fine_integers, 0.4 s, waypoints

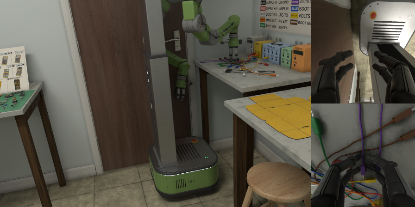R 447 73 865, 0 0 -100, 46 89 0, 9, tips 18 -12 146, 18 13 146, -18 15 146, -18 -15 146. L 56 192 600, -25 0 -97, 0 -100 0, 50, tips 18 33 146, 18 -33 146, -18 -33 146, -18 33 146. Base. Camera -407 -1714 1305, 14 93 -35, 98 -19 -10
44664,7275,86453,-7503,-30491,-11,944,1830,-1199,14644,1842,1345,14640,-1842,1533,14618,-1842,-1513,14631,5559,19225,59975,-31168,-15,3924,4997,1842,3310,14636,1842,-3287,14639,-1842,-3287,14640,-1842,3286,14639,0,0,0

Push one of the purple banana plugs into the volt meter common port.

44632,7249,86123,-7490,-30477,12,36,1829,-400,14645,1842,557,14640,-1842,1227,14627,-1842,-1440,14635,5574,19226,59976,-31164,-16,3927,5036,1842,3289,14632,1842,-3258,14696,-1842,-3257,14696,-1842,3258,14695,-6,2,1
